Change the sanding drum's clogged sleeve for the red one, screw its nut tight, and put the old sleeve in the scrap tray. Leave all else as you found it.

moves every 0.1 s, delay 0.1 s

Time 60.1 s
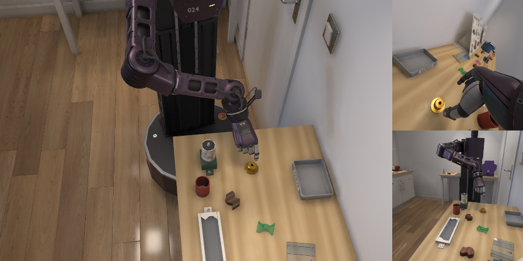C555 R538748416525597503524497403040t512504604i512575605m505536562r492534554l482533549e457683436

R461471507503506482500l500500501
R452482508503506482500
R446493509504506482500e428508527
R444501509504506482500e431507534
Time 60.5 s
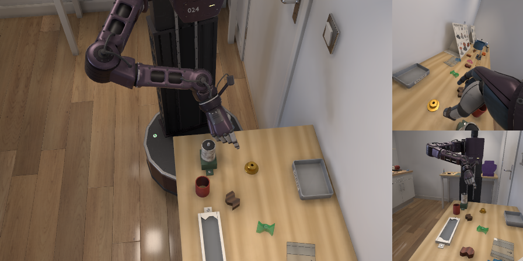C555 R520739418549587504514497401040t512504604i512575605m505536562r491534556l482533550e430684442

R445511509503506482500
R451519509503507483500
R467528506503506485500
R485535504502504488500
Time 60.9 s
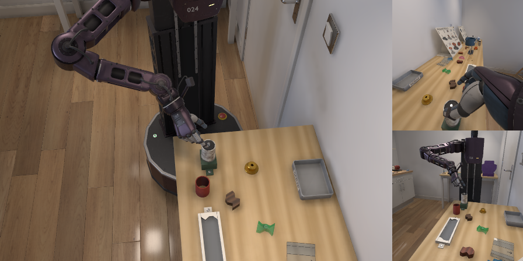C555 R501745421569572502504499400040t512504604i512575605m505536562r491534556l482533550e409690457

R502533502501502493500
R512526502501501497500
R516518501500501499500
R515514501e514511493
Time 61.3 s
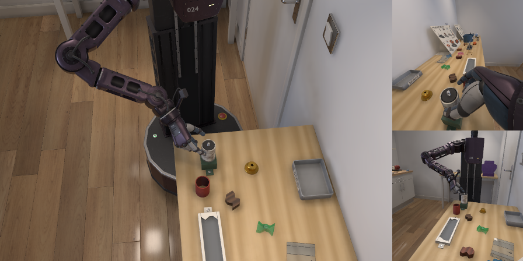C555 R504757422574567502502500400040t512504604i512575605m505536562r491534556l482533550e412700459

R509508500e509505495
R504502500
hold
hold
R501500501t501507500i501494500r500500499
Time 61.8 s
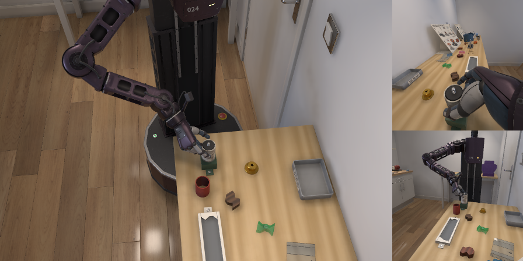C555 R506759422574567501502500400040t512504604i512575605m505536562r491534556l482533550e414701457

Rt500503500i500497500r501500500
Rt501509500i501492500m500500499r500500499l501500500
Rt500499500i500501500m500500501r500500501
hold
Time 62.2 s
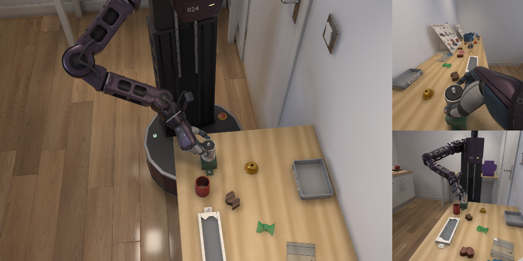C555 R506759422574567501502500400031t513509604i513569605m505536562r492534555l482533550e414701457

Rm500500501
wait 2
Rt500501500
R500500501t500506500i500495500m500500499r500500499
Rt500509500i500492500m500500497r500500497l500500498
hold
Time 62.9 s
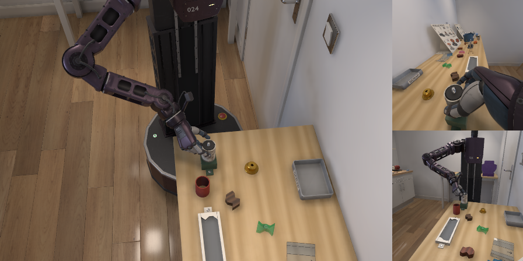C555 R506759422574568501502500400031t513509604i513570605m505536562r492534556l482533550e414701457

R501499501t500504500i500495500m500500501r500500501l500499501
Rt500501500m500500502r500500501
Rt500506499i501492499m500500499r500501500l501500500
R501499501r500500497l501500498
R501494501t501508499i501491499
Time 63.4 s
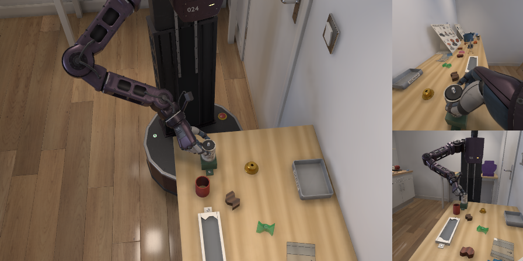C555 R506759422574568501502500400026t513513605i513566606m505536562r492534555l482533550e414701457

R500487501m500500497r500500498l500500498
R501477501r500500498l500500498
R501469501m500500497r500500498
R501464501
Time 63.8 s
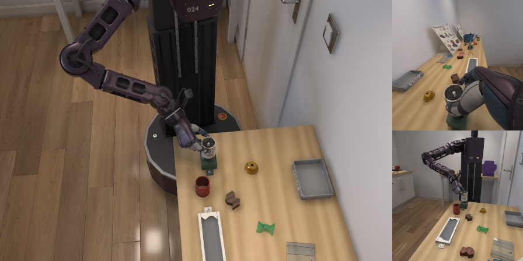C555 R506754422574568501502500400025t513513604i513565605m505536558r492534552l482533547e413698457

R501462501m500500497r500501498l500501498
R503459500e495476496
R508462499e500478493
R525478496e518494484
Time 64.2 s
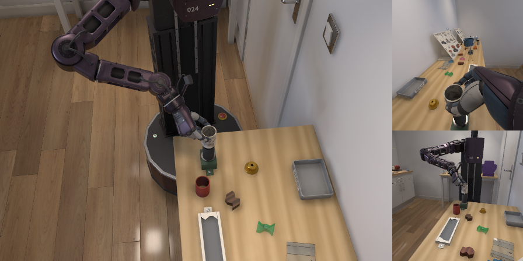C555 R506738422574568501502500400025t513513604i513565605m505537555r492534550l482534545e410690456

R544497493t500508499m500501500r500501499l500501499e537508474
R554511491500501500500e548517472
R554516490e552518476
R553518491500501500500
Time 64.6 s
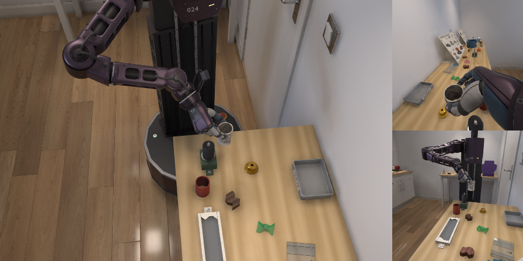C555 R523736419574568501501500400025t513513604i513565605m505537554r492535549l482535544e428693445

R552518491500501500500
R552517491
R553518491e553516494
R552518492500501500500e554513497
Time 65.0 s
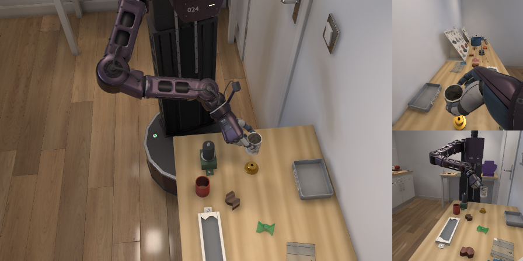C555 R542742415574568501501501400025t513513604i513565605m505537554r492535549l482535544e444698441

R552518492e555512501
R552518492499501500500e555512506
R552518491499502500500e557511511
R550517491e556510515
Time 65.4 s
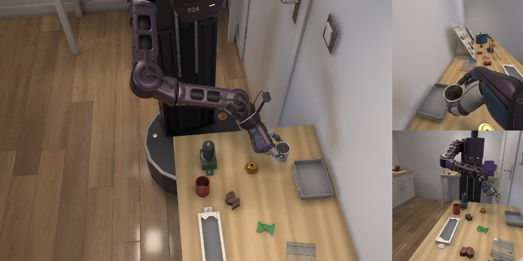C555 R566750411574568500500500400025t513513604i513565605m505537554r492535549l482535544e472704443

R547516492e555507518
R537513494
R525508497
R512504498e516507511
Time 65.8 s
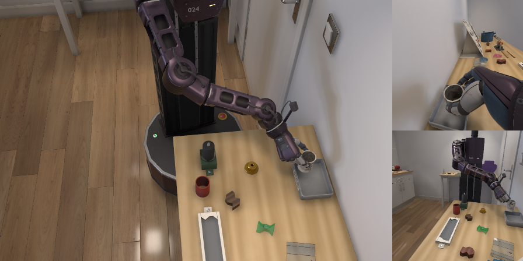C555 R584756408574568499499500400025t513513604i513565605m505537554r492535549l482535544e491706449

R504502500e505507507
R500501500
hold
hold
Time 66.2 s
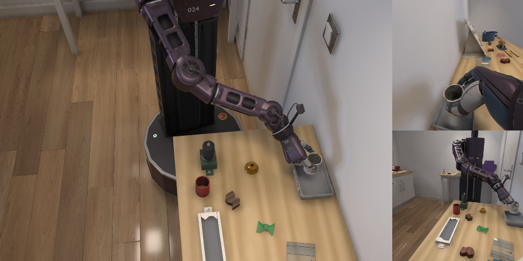C555 R586757408574568499498500400025t513513604i513565605m505537554r492535549l482535544e492708451

hold
hold
hold
R499499501t501508499
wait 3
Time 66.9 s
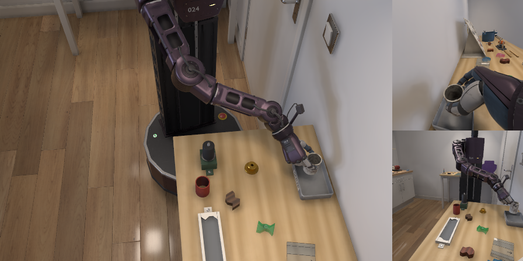C555 R585757408574568499498500400025t513513604i513565605m505537554r492535549l482535544e492708451

R499507499
R498515498
R497521497
R497520498
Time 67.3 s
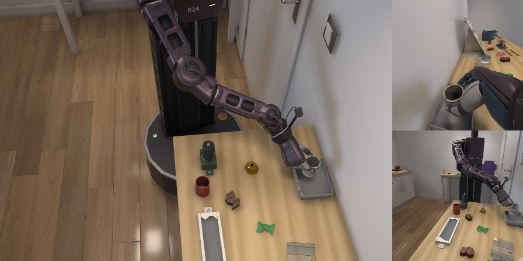C555 R585761407574568499498500400025t513513604i513565605m505537554r492535549l482535544e493709452

R498517499
R499513500
R500507501
hold
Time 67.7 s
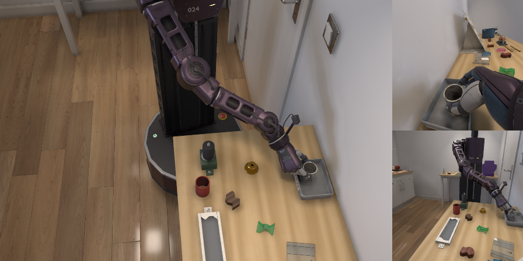C555 R584768406574568499499500400025t513513604i513565605m505537554r492535549l482535544e496713457

R500500501
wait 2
Rt501504500i500496500
Rt499500500i499500500
R500500501500501500500t500498500i500502500
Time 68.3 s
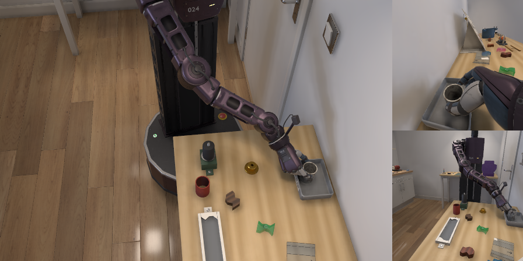C555 R584768406574568499498500400026t513513604i513566606m505537554r492535549l482535544e496713457

R499498501t500496500i500504500
R494492501t500491500i501509500m500500502r500500502l500500501
R487484500i500508500m500499504r500499504l500498502
R474478500t500495500i500505500m500500505l501498503e460492476
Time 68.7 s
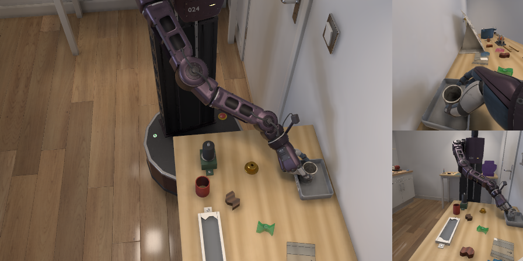C555 R582765406574568498497500400037t513506605i513574606m505537556r492535550l482534545e491713454

R463476500500501500500m500500505r500500503l501498503e450491475
R454482498500503501500m500500504r500500502e447493480
R449489497500504501500e448496486
R447493496500505501500r500500502l500500502e448496491
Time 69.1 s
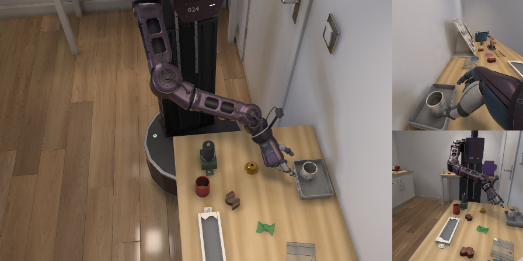C555 R567759405573568496494500400039t513504604i513575606m505537561r492534553l483532547e476710447

R447494496500505501500e450496495
R447494496500505501500e452495499
R446494496501506501500r500499501l500500501e452493501
R446494497501506501500e453492504
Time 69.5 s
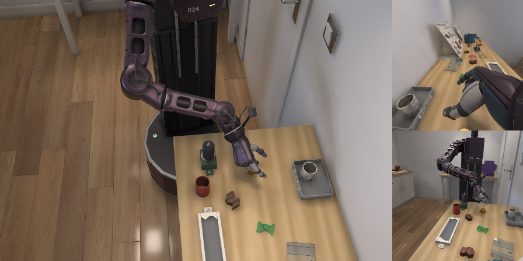C555 R545756403572569490487500401039t513504605i513575606m505537562r492534555l482532549e456709444

R448495497500505501500e455491506
R448495496500505501500e456490509
R448496496500505501500e458489511
R448497496500505501500e460489513
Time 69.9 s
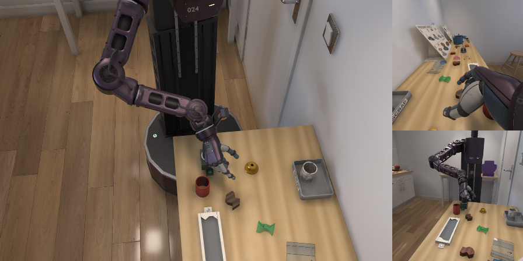C555 R520754400569570485478500402039t513504605i513575606m505537562r492533556l482532550e433704447

R448501497500506501500e462490515
R452510497500506501500e470495515
R459517497500505501500
R470518498500504501500
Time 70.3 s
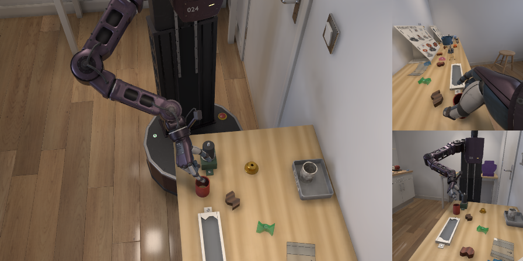C555 R500757398567571479471500404039t513504605i513575606m505537562r492533556l482532550e420702453

R481515499
R491509500
R497504500
hold
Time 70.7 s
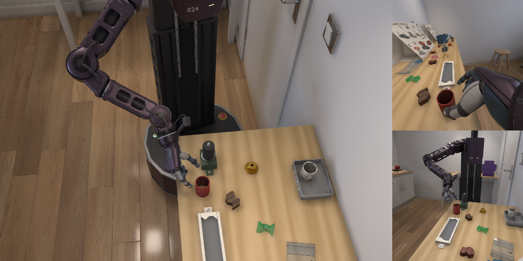C555 R494761398567571478469500405039t513504605i513575606m505537562r492533556l482532550e418703456

hold
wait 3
R502499501
hold
hold
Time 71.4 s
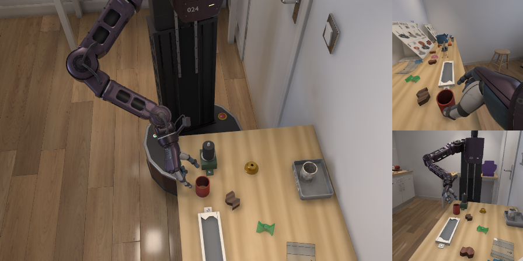C555 R495762398567571478469500405039t513504605i513575606m505537562r492533556l482532550e418703456

hold
R505504499500501500500
R509509498
R512513497
R513514496t500504500i500497500
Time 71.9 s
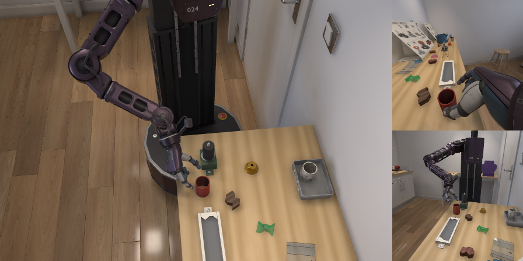C555 R497764397566571478468500405039t513504605i513575606m505537562r492533556l482532550e421706455

R513512497
R510509498t500504500i500497500
R506505499i500497500
Rt500503500i500497500r500500499l500501500
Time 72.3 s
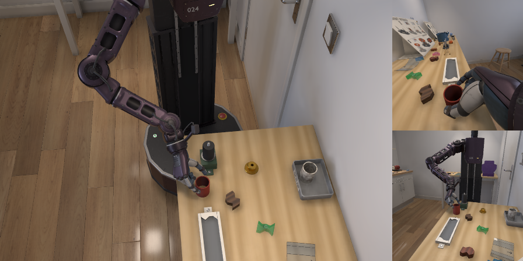C555 R501769395566571478468500405034t513508605i513572606m505537562r492533556l482532550e426709454

Rt500501500r499500500
Rt500504500i500497500r500500499
Ri500496500r500500501
Rt500504500i500496500
Rt500504500i500495500
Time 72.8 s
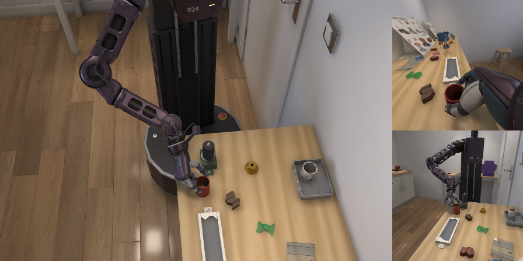C555 R501769395566571478468500405028t513511605i513567606m505537562r492533555l482533550e426709454

Rt499500500i500499500
Rt499504499i500495499r500500499
Rt500507499i501492499m500500497r500500497l500500498
hold
Rt501509499i501492499
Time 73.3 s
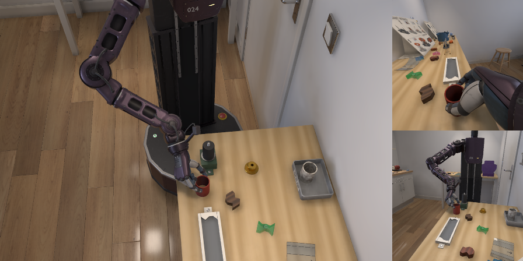C555 R501769395566571478468500405026t513512604i513565605m505537561r492533555l482533549e426709454

Rm500500497r500500498l501500498
Rr500500498
Rm500500497r500500498l501500498
R501494501
R501485502m500500498r500500498l500500498
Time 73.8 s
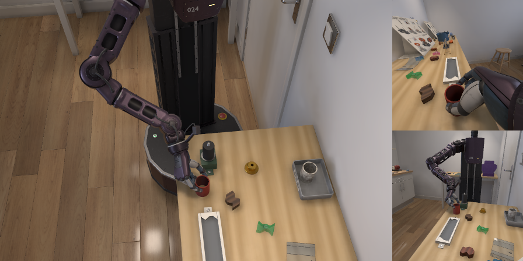C555 R501768395566571478468500405025t513513604i513565605m505537556r492533551l483533546e425709454

R502474506500498500500e490483496
R503464513500495500500e485476496
R505457519500492500500e482473498
R505454523500490500500m500501499r500501499l500501499
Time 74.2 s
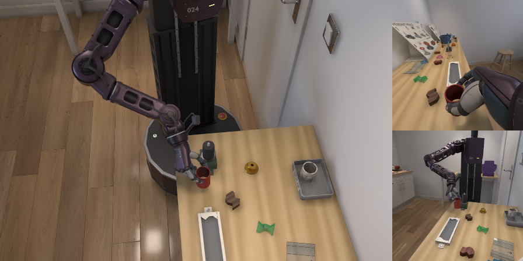C555 R502757399567571480472500404025t513513604i513565605m505537555r492533550l482533544e422703453

R506454526500488500500
R506454527500488500500
R508462530500488500500
R509476534500487500500t502508499r499501499
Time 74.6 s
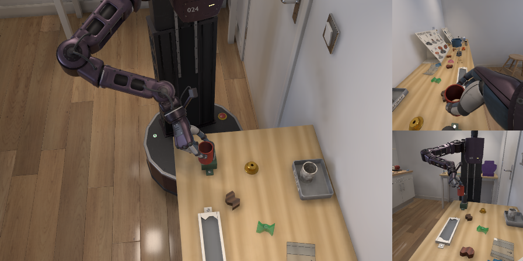C555 R505737411570571493489500401026t513513604i513565605m505538554r492534549l482534544e413691454

R508493532500488500500e494493504
R506508523500492500500
R504515513500496500500
R502517506
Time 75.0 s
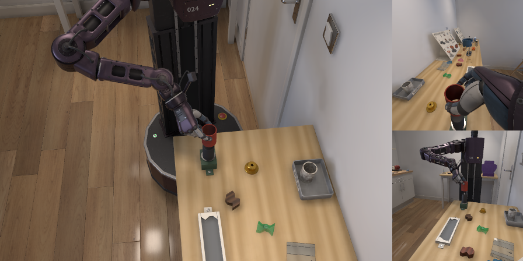C555 R507737421570572501501500400026t514513604i513565605m505538554r491535548l482534544e412690455

R501512502
R501506501
R501501500
hold
